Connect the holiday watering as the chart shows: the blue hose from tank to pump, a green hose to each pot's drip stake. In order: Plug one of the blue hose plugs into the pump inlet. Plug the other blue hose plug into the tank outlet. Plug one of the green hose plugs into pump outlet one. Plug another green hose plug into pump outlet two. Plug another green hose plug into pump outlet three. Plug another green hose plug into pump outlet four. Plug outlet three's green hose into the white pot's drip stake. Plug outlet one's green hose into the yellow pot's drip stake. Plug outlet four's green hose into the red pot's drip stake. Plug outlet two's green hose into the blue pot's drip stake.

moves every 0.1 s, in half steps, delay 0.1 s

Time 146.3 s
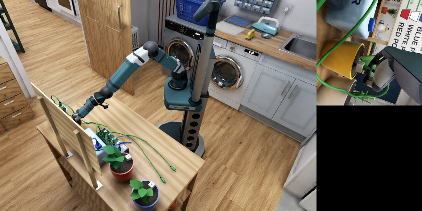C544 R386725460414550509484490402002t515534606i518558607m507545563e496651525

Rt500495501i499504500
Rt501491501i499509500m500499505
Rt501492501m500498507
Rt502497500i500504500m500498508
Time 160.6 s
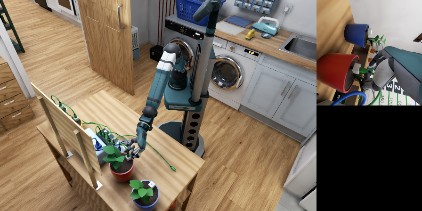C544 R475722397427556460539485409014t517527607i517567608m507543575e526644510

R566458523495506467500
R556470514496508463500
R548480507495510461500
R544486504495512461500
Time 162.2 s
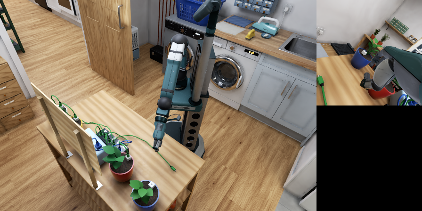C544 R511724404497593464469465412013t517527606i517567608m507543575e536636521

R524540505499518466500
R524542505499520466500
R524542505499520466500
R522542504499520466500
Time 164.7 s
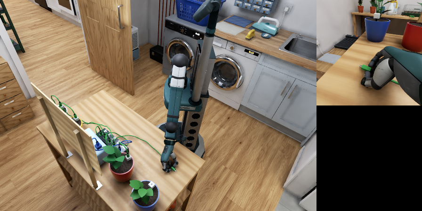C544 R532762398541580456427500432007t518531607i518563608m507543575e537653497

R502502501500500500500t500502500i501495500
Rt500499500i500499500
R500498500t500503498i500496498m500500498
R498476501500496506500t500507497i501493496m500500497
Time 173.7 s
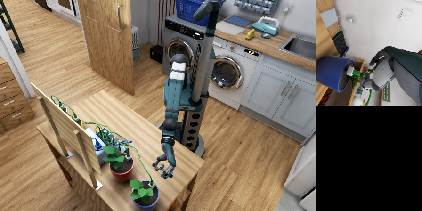C544 R511716368436550441561486422014t517527606i517568608m506543574e536653497

R541448568
R539450565502496499500
R535456560502496499500
R529462550500496500500
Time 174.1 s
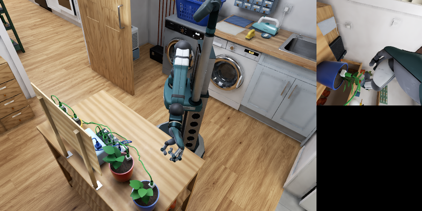C544 R520705382439550439564486424014t517527606i517568608m506543574e540640512

R520472539
R515480527502498501500
R508490515
R503496505
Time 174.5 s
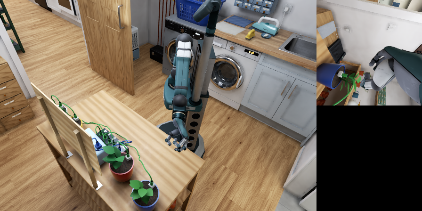C544 R524699390440550438566486426014t517527606i517568608m506543574e542635521

hold
hold
hold
hold
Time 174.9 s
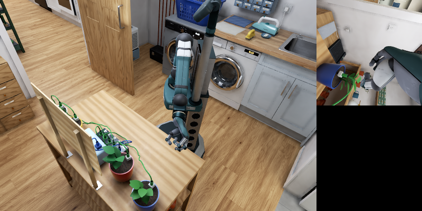C544 R524699390440550438566486426014t517527606i517568608m506543574e542634522

hold
hold
hold
hold
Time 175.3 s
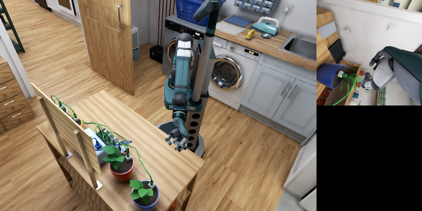C544 R524699390440550438566486426014t517527606i517568608m506543574e542634522

done
